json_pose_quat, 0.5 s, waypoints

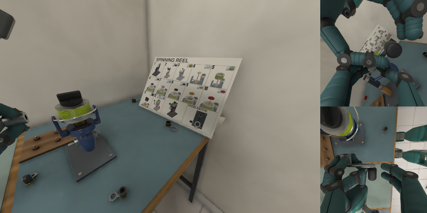R 382 23 188, -3 0 -100, -100 0 3, 35, tips 0 -28 145, 12 24 146, -12 25 146. L 437 -3 179, -1 -100 0, -56 0 -83, 7, tips 0 12 144, 12 -12 146, -12 -12 146. Base. Head -46 26. Camera 172 -66 274, 63 -65 -43, -72 -70 0
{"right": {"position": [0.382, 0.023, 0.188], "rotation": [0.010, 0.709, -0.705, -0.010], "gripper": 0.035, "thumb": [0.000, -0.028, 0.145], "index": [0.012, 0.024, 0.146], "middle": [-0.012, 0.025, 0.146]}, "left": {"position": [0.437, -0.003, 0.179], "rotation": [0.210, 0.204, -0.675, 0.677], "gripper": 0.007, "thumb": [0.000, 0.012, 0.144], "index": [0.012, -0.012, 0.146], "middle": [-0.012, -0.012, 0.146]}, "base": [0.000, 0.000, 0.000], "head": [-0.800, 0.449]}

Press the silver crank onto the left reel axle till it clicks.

{"right": {"position": [0.383, 0.022, 0.219], "rotation": [0.010, 0.709, -0.706, -0.011], "gripper": 0.037, "thumb": [0.000, -0.029, 0.145]}, "left": {"position": [0.436, -0.003, 0.179], "rotation": [0.210, 0.203, -0.675, 0.677], "gripper": 0.000, "thumb": [0.000, -0.016, 0.127], "index": [0.012, 0.011, 0.134], "middle": [-0.012, 0.013, 0.133]}}
